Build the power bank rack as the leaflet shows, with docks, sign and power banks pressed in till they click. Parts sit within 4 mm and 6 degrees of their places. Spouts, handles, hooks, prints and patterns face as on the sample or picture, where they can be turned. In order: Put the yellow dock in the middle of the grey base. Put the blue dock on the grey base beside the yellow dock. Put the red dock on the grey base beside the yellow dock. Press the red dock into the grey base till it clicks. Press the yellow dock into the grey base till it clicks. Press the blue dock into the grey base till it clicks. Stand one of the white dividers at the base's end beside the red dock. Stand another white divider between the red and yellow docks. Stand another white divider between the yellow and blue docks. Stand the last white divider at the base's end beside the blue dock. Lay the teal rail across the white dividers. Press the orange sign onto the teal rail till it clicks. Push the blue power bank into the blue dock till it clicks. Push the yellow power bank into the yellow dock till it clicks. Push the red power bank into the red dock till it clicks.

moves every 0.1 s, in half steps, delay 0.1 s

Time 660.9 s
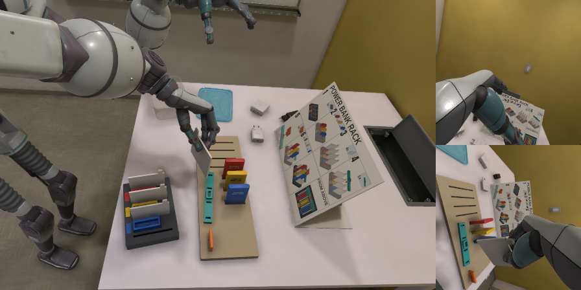C548 R504650382519575436593507535000t521548653i533568655m510568654e423544324 L522596453550554433414522454119t521514652i530370654m506370654e423675506

R474506457496556505500
R475506455496558505500
R478506452498558506500e519542503
R476508451498558506500e516548493
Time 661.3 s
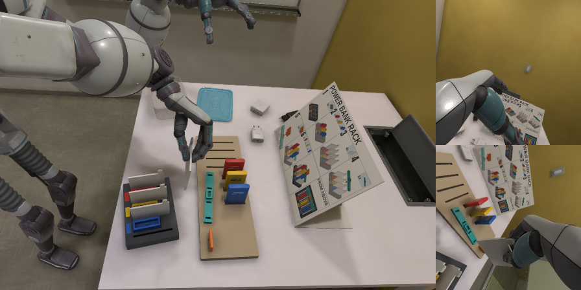C548 R497650373489573433599510494000t521548653i533568655m510568654e426548325 L522596453550554432414522453119t521514652i530370654m506370654e423675506

R476512448499558507500e512540492
R478510449498558506500e509522502
R475524450499558507500e509520505
R473538451500558506500e510532498
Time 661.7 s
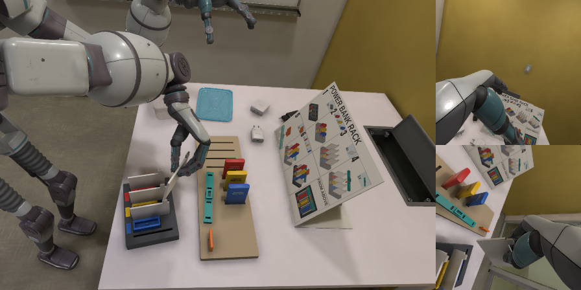C548 R490653362459572444588514454000t521548653i533568655m510568654e427554324 L522596453550554433414522454119t521514652i530370654m506370654e424675506

R476556448500558506500e510552488
R474576444500556506500e510566479
R474590444503554505500e508574475
R473596445503554505500e505580473
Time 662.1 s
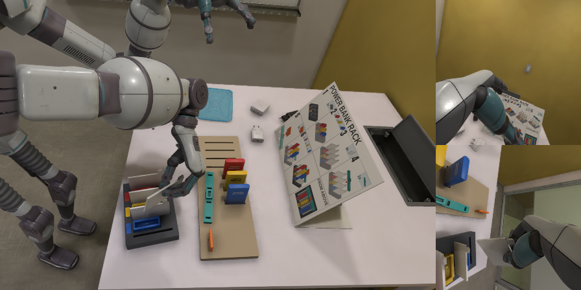C548 R483665351437570466561518423000t521548653i533568655m510568654e429567320 L522596453550554433414522454119t521514652i530370654m506370654e423675506

R475592450502550504500e502576476
R475586458500544503500
R484570473502528501500
R493548486500514500500
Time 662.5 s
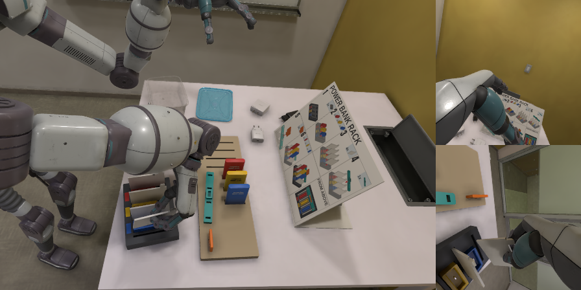C548 R477684342427568491530520407000t521548653i533568655m510568654e429581315 L522596453550554433414522454119t521514652i530370654m506370654e424675506

R498524496
hold
hold
hold
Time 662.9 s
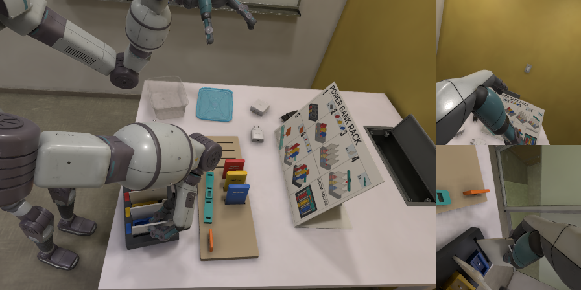C548 R476689342427568494527520406000t521548653i533568655m510568654e429584315 L522596453550554432414522454119t521514652i530370654m506370654e424675506

R500506503500500497500
R500510503
R500510503t503528488
R500506500
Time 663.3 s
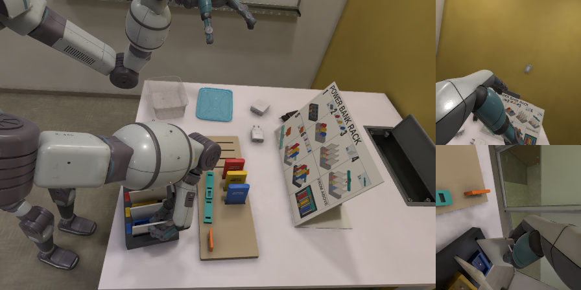C548 R476690342428569494527520406000t521548653i533568655m510568654e429585315 L522596453550554432414522454119t521514652i530370654m506370654e424675506

R503504497
R502504494
R504502493
R504500493
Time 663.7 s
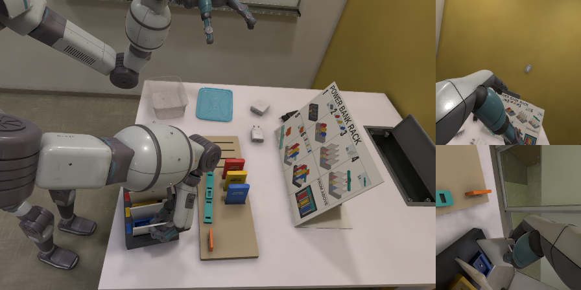C548 R477691341428569494527520406000t521548653i533568655m510568654e429585315 L522596453550554432414522454119t521514652i530370654m506370654e424675506

R503500497
R500500506497500497500
R498500514488500495500
R496498523477500493500e519492542
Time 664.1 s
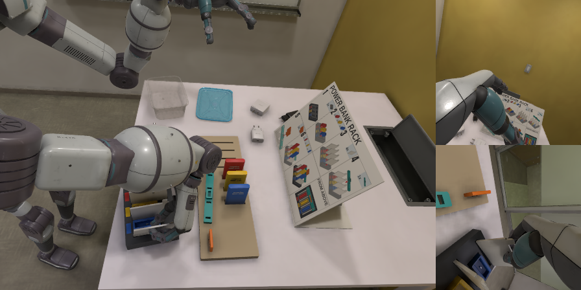C548 R477691341429570493527518405000t520548653i533567655m510568654e430585317 L522596453550554433414522454119t521514652i530370654m506370654e424675506

R494500529471500494500
R495500527473498495500
R496502517483500496500
hold
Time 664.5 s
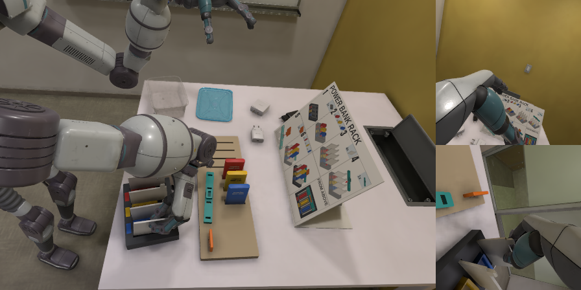C548 R476691346432570479528499404000t521548653i533568655m510568654e434585326 L522596453550554433414522453119t521514652i530370654m506370654e423675506

R501498498500500500500
hold
hold
hold
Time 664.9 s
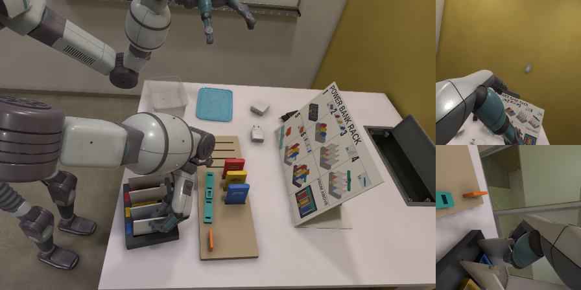C548 R476691346432570478528497404000t521548653i533568655m510568654e434585326 L522596453550554433414522454119t521514652i530370654m506370654e423675506

hold
R496504502500500487500
R493506505501498477500
R490506502504498477500
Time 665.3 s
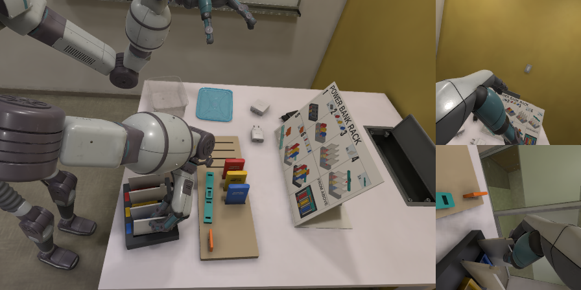C548 R476692346436574478528496404000t520548653i533568655m510568654e433583324 L522596453550554432414522454119t521514652i530370654m506370654e423675506

R491510498504500483500
R494514498
R497514500
R497516500499500504500e505506510
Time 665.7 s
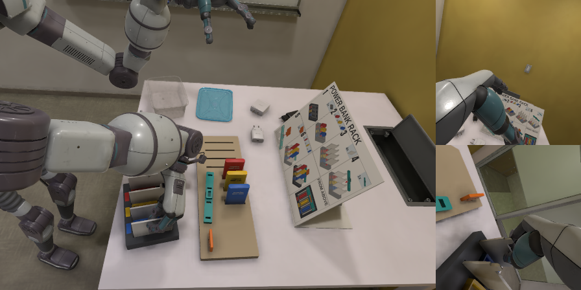C548 R474694346444580479528495404000t520548653i533568655m510568654e431583320 L522596453550554432414522454119t521514652i530370654m506370654e423675506

R500518500499500507500
R502520501498500506500
R500518500
R500518500
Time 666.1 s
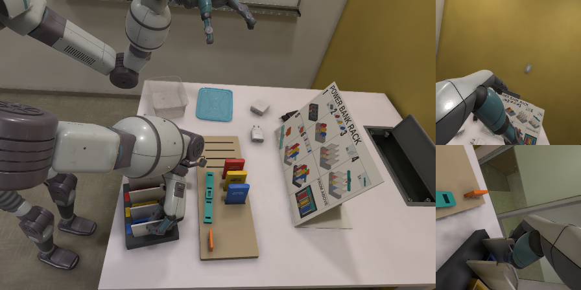C548 R474697346441578478528494404000t520548653i533568655m509568654e433585323 L522596453550554432414522454119t521514652i530370654m506370654e423675506

hold
hold
hold
R500508500t504521492i498489495m499491495
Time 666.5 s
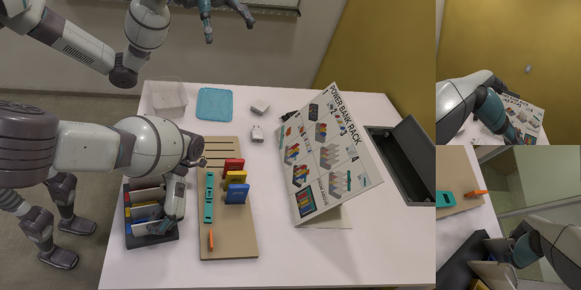C548 R474697346441578478528494404000t519548653i533568655m509568654e433586323 L521596453550554432414522454119t521514652i530370654m506370654e423675506

R499502502t501507498i500496499m500497499
R500502500t499500500i500501500m500501500
R500502500t499499500
hold
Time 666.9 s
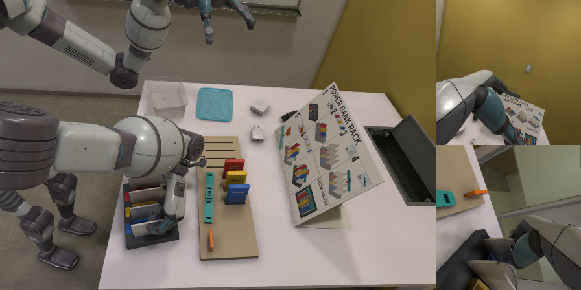C548 R474697346441578478528494404002t519547653i533569655m510569654e433585323 L522596453550554432414522454119t521514652i530370654m506370654e424675506

R500498500t500500499i500501500m500501500
R500478500t500498500i500503500m500503500
R504452501500496497500t501493500i500509500m500507500
R518428510502484491500t501490500i500510499m500510500e491436492
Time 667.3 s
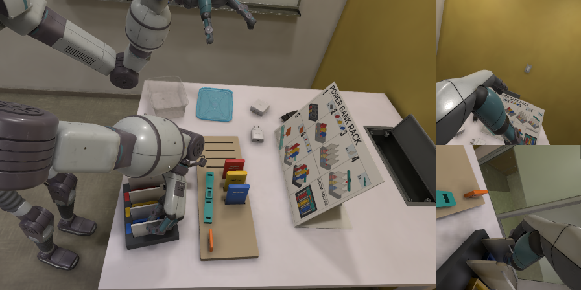C548 R474694346441578478528494404006t519545653i533572655m509572654e432582321 L522596453550554432414522454119t521514652i530370654m506370654e424675506

R532420522507468485500t502489500i500510499m500511500e487422491
R542428531511458481500t501489500i500509500m500510500e482426487
R548446533515452479500i500507500m500507500e478440479
R549474532517450480500e480460475
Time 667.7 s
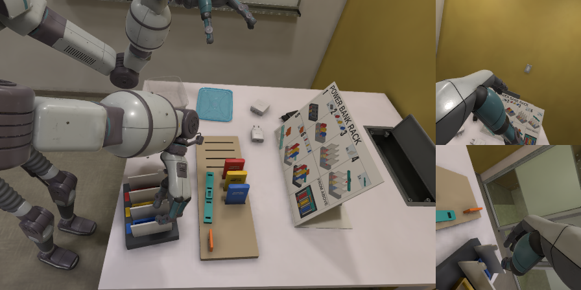C548 R482678351457585470550495414033t521532653i533584655m510585654e429567319 L522595453550554432414522454119t521514652i530370654m506370654e423675506

R551496530518450482500e479482466
R552514529521450481500e476522445
R552528529524450484500e475540440
R549544526526450485500
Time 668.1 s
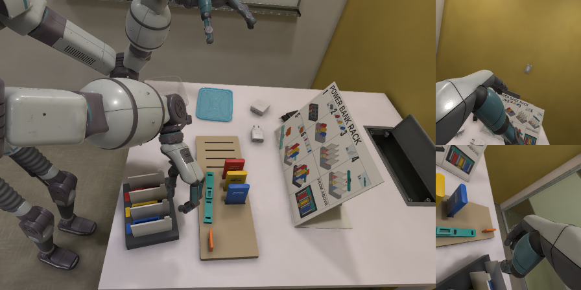C548 R494678357480594471578497437037t521529653i533587654m510587654e424569310 L522596453550554432414522454119t521514652i530370654m506370654e423675506

R552546526527450486500
R553554527528450489500
R553560527528450492500e481550460
R551564523528452495500e485550469
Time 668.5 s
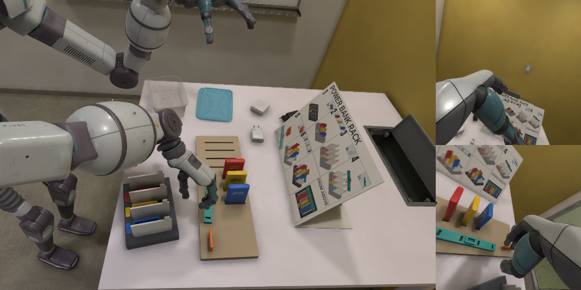C548 R506688364496599484595499469038t521529653i533587654m510587654e421577302 L522596453550554432414522454119t521514652i530370654m506370654e424675506

R547564519527458496500e490552478
R532558512520470498500e495548488
R518548507513484498500e498540493
R506528502
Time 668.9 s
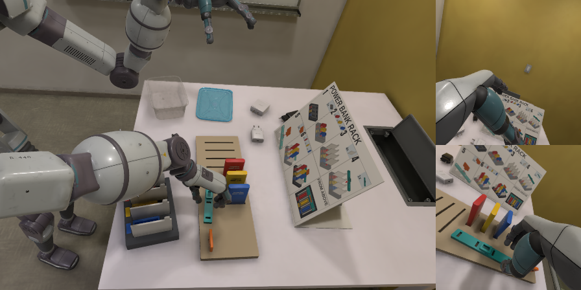C548 R514700368499600498600501495038t521529653i533587654m510587654e420586300 L522596453550554433414522454119t521514652i530370654m506370654e424675506

R500512500501498498500
hold
R500502500
hold
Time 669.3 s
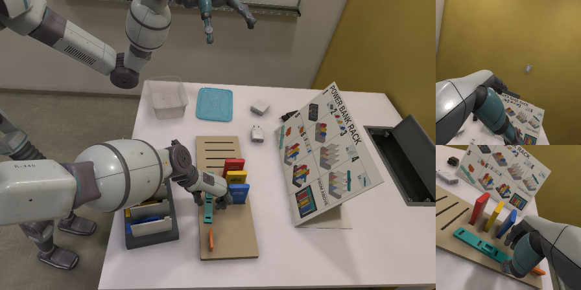C548 R515702369500600499600500497038t521529653i533587654m510587654e420587300 L522596453550554432414522454119t521514652i530370654m506370654e424675506

hold
R500518500503500500500
R500534500503502500500
R500542500
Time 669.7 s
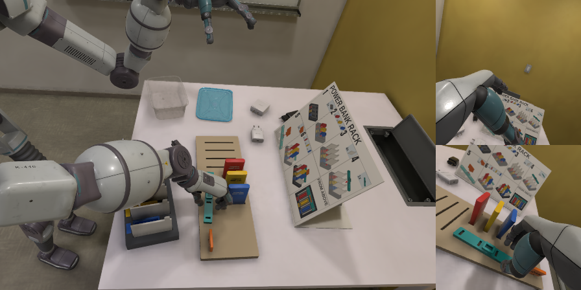C548 R515705369500600500600500497038t521529653i533587654m510587654e420590300 L522596453550554432414522454119t521514652i530370654m506370654e424675506

R502532501e505520510
R499520502
hold
hold
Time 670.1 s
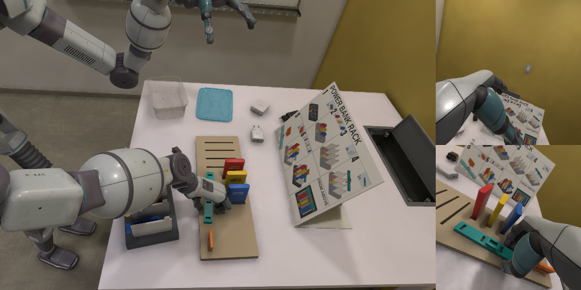C548 R515710369500600500600500496038t521529653i533587654m510587654e421593301 L522596453550554432414522454119t521514652i530370654m506370654e423675506

Ri501500500
R501502498
hold
hold
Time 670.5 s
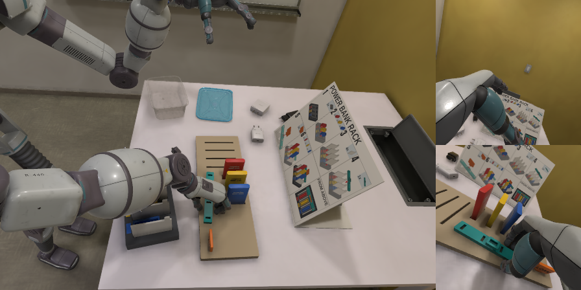C548 R515710369500600500600500496038t521529653i534587654m509587654e420593301 L522596453550554432414522454119t521514652i530370654m506370654e423675506

R501502498m499500500
hold
Ri500501501m499500501
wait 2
R500504500t500503500i500497500m501497500
Rt500505500i500494500m501495500
Rt501500500i500494500m500494500
Ri500493500m500494500
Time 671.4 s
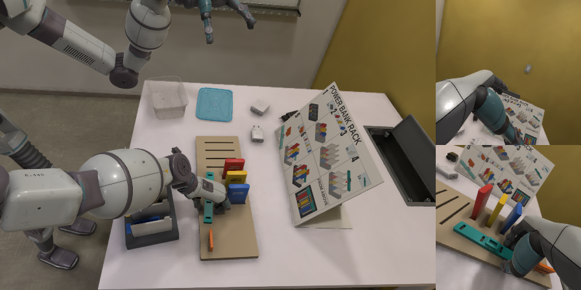C548 R515710369500600500600500496033t521530653i534583655m509583655e420593301 L522596453550554432414522454119t521514652i530370654m506370654e423675506

Rt501504499i499498499m500499499
Rt501508499i499497499m500499499
hold
hold
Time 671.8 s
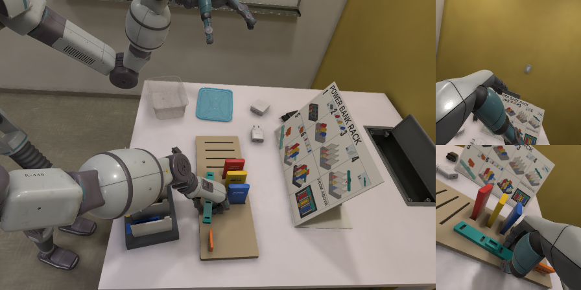C548 R515710369500600501600500496028t521531653i533579654m509580654e420593301 L522596453550554432414522454119t521514652i530370654m506370654e423675506

hold
hold
R503492500
R503470500
R493442496498496499500t500506499i500497499m500498499e487458481
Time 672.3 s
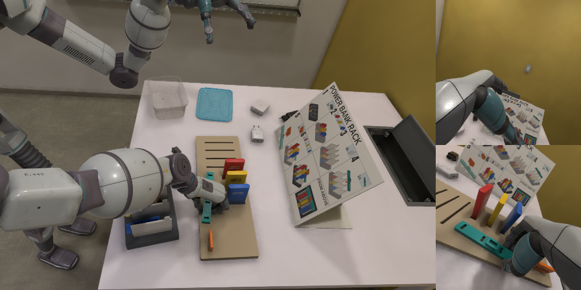C548 R515709369499600500600501496026t522534653i533579655m509580654e420591300 L522596453550554432414522454119t521514652i530370654m506370654e423675506

R472420489500492500500t500506499i500495499m500497499e473438467
R449414483500488500500t500507499e458432451
R433416474500486500500t501508499i499494499m500497500
R420428471502482501500t501510498m500496499e426468424
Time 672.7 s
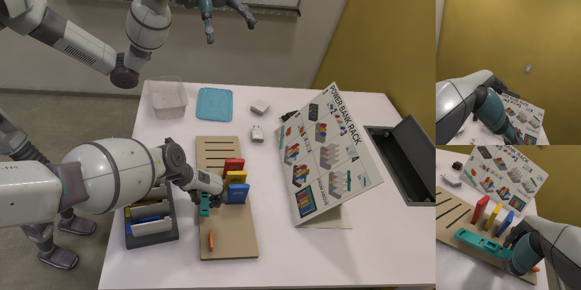C548 R508693366501600500600499502024t521534653i534579655m509579654e412579291 L522596453550554432414522454119t521514652i530370654m506370654e424675506

R415432470502480501500t501511497i499493498m500495499e417476421
R412450467500478503500t501512497i499492498m499494499e421474433
R411474469500478503500e427478443
R429500476500482503500t501514497i499491498m499493498e444492458
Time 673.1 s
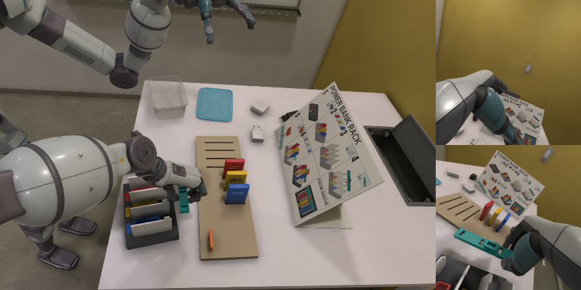C548 R490681360501600500599499517023t521535653i534578655m509578654e395574276 L522596453550554432414522454119t521514652i530370654m506370654e423675506

R458520485502490501500t502515496i499491497e470506477
R481524494t500515496e491512492
R493516499500498503500t498514496i499491497m500496498e498506496
Rt497513497i499491498
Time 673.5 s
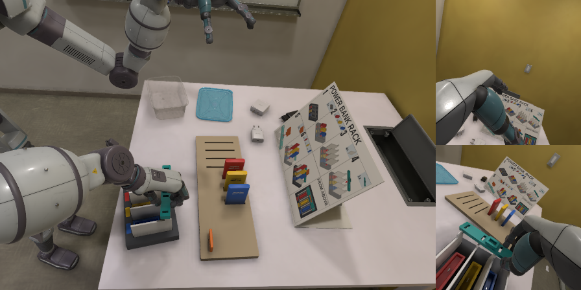C548 R482683357501600500597499523023t524535653i534579655m508577654e391576272 L522596453550554432414522454119t521514652i530370654m506370654e424675506

R498502499
hold
R498500499500496500500t496512497m500496498
R500502500502494501500t496511497i499491497e494506495
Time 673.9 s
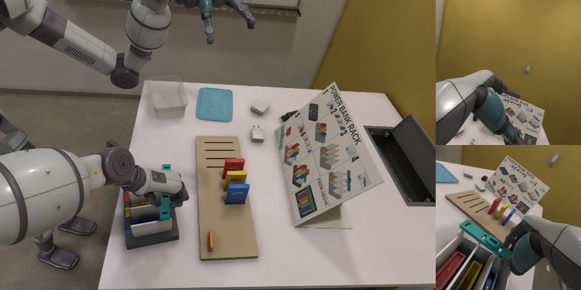C548 R482683357500600500597500523023t524535653i534580655m509577654e391576272 L522596453550554432414522454119t521514652i530370654m506370654e424675506

R501500498503492503500m500497498e491512492
R498502499505490504500i499492498m500497499
R497502500505490504500t495511497e494506495
R500498500504490501500t495512497i499490498
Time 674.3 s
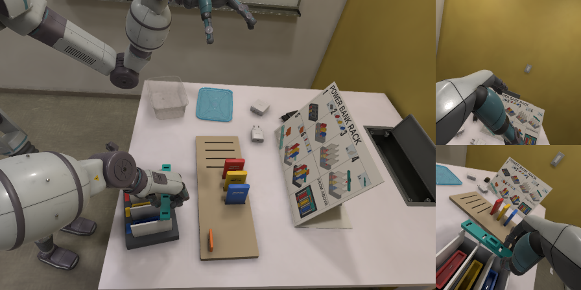C548 R481684357498600503596501528023t525535653i533580655m509577654e389578271 L522596453550554432414522454119t521514652i530370654m506370654e424675506

R498500499504490501500i499488497m500496498
R501500498505490504500t498511497i499491497e497498497
R501500498505490504500t498511497i499492498
R500500500504492501500e494508495
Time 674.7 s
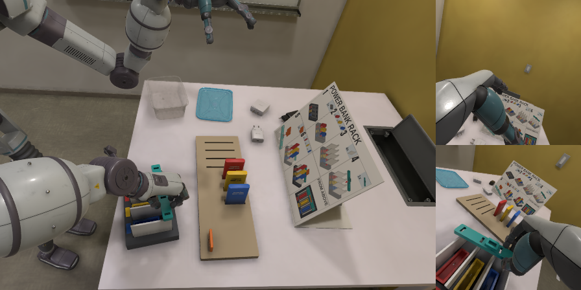C548 R481684357496600506594502534023t519534653i533577655m509578654e388578270 L522596453550554432414522454119t521514652i530370654m506370654e424675506

R501498498504494501500t502512497
Re497508497
hold
hold
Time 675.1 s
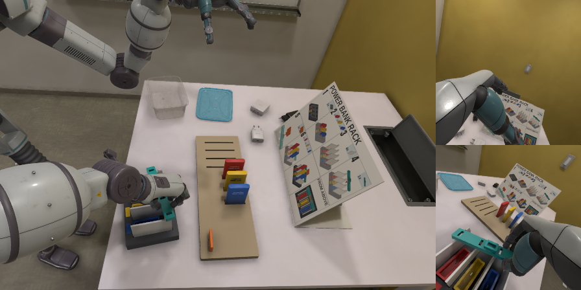C548 R481684357495600508593502538023t520534653i533577655m509578654e387579269 L522596453550554432414522454119t521514652i530370654m506370654e424675506

hold
hold
R499500502t502511498
hold
R499498502
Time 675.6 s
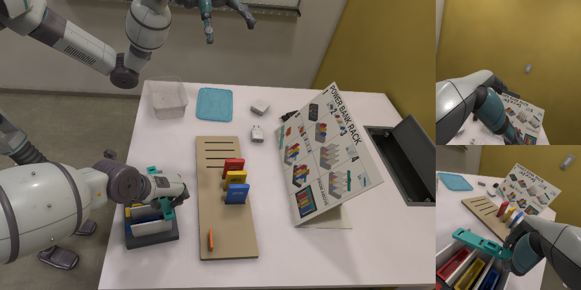C548 R481684357495600508593502538023t520534653i533577655m509578654e387579269 L522596453550554432414522454119t521514652i530370654m506370654e424675506

hold
hold
Rt502510498m500496499
Ri499494498
R498500499500504500500
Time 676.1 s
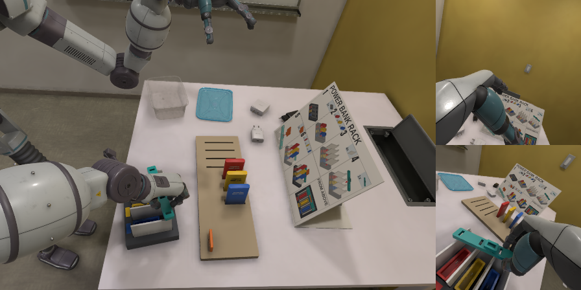C548 R481684357495600508593502538023t520534653i533577655m509578654e387579269 L522596453550554432414522454119t521514652i530370654m506370654e424675506

R498500499503508500500
R500500500504510498500
R500500500504510498500
R500498500504508498500
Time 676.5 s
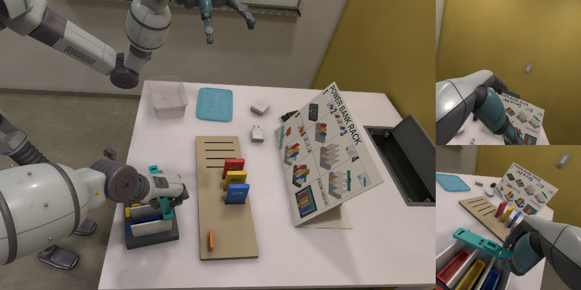C548 R481684357496599510595500532023t520534653i533577655m509578654e386582268 L522596453550554432414522454119t521514652i530370654m506370654e424675506

R500498500504508498500
R498500499503510500500
R498500499503510500500
R501500498504508498500
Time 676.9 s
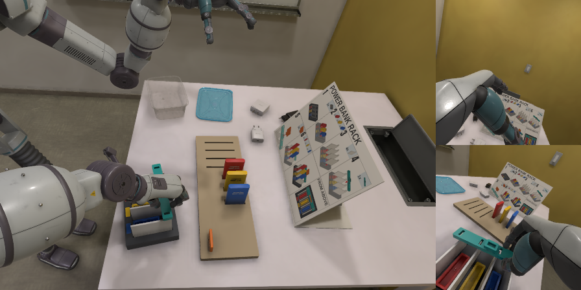C548 R481684357497599513597499526023t521534653i533577655m509578654e384584267 L522596453550554432414522454119t521514652i530370654m506370654e424675506

R500500500504508498500
R500500500503506500500
hold
Rt503510498
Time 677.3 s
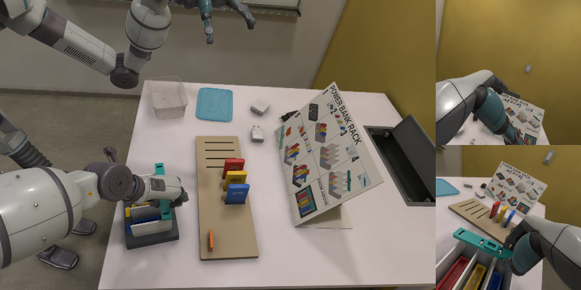C548 R481684357499599515598498521023t521534653i533577655m509578654e383586266 L522596453550554432414522454119t521514652i530370654m506370654e424675506

hold
R500500500
R500502500
R500504500502498501500
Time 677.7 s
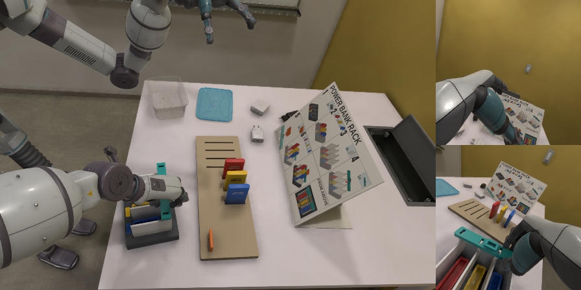C548 R481684357499599515598498521024t522534654i533578655m509577654e383586266 L522596453550554432414522454119t521514652i530370654m506370654e424675506

R502506501
R503506500
R500506500
R498506499
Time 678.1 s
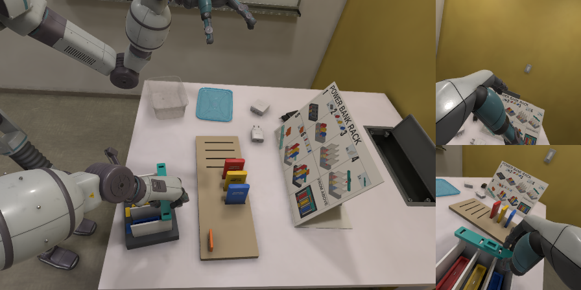C548 R482685357498599516598498522024t522534654i533578655m509577654e384586267 L522596453550554432414522454119t521514652i530370654m506370654e424675506

R498506499
R500508500
hold
hold
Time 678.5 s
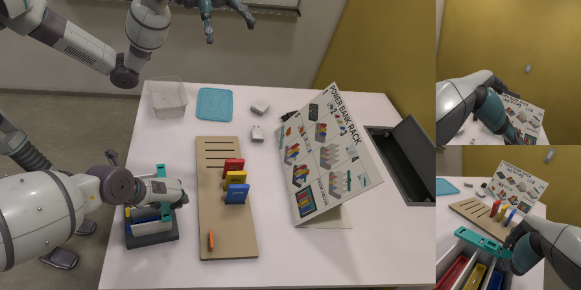C548 R481686357498599516598499522023t522534654i533577655m509578654e384587267 L522596453550554432414522454119t521514652i530370654m506370654e424675506

hold
hold
R500504500501498498500
R500510500e502500501
R500514500
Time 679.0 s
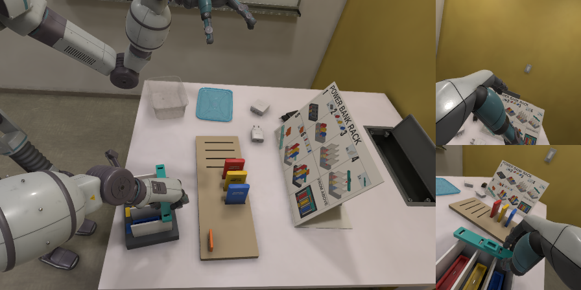C548 R482687357498599516597498523023t522534654i533577655m509578654e384587267 L522596453550554432414522454119t521514652i530370654m506370654e424675506

R500514500498500499500
R500514500
R500510500
R500508500
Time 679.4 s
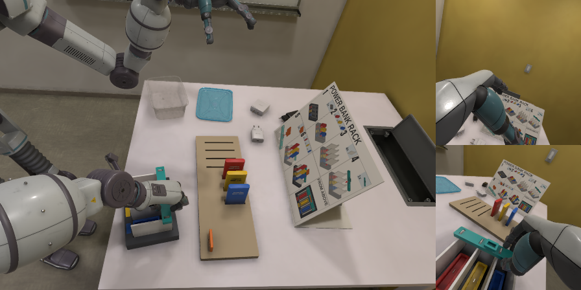C548 R482689357499599515597497523023t522534654i533577655m509577654e385589267 L522596453550554432414522454119t521514652i530370654m506370654e424675506

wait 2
Rt501508498i500495498m499498499
Rt500503500i500498500m500499500
Rt500499500i500501500m500501500
hold
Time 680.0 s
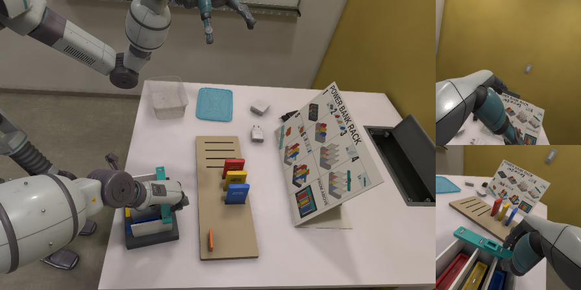C548 R482689357499599515597497523025t521533654i534578655m509578654e385589267 L522596453550554432414522454119t521514652i530370654m506370654e424675506

Ri500501500m500501500
Rt500499500i500501500m500501500
Rt500497500i500504500m500504500
Rt500494500i500509500m500508500
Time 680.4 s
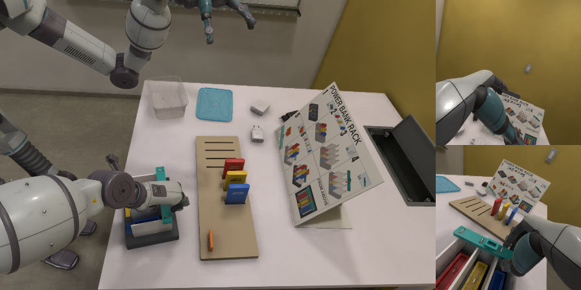C548 R482690357499599515597498523029t521531654i534580655m509580654e385589267 L522596453550554432414522454119t521514652i530370654m506370654e424675506

hold
Rt500499500i500504500
Ri500501500
Rt500502500
hold
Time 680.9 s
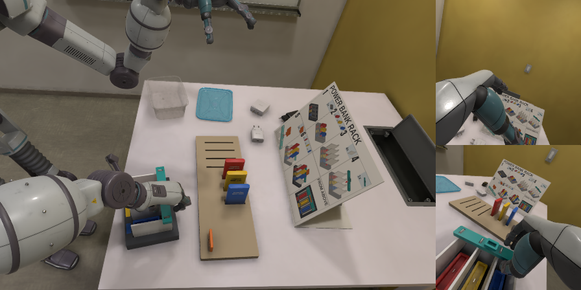C548 R482690357499599515597497523038t521528654i534587655m509587654e385589267 L522596453550554432414522454119t521514652i530370654m506370654e424675506

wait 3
R500498500
R500482500
R501462498498500499500
R515446495490502497500
R532446490481504494500e520460514
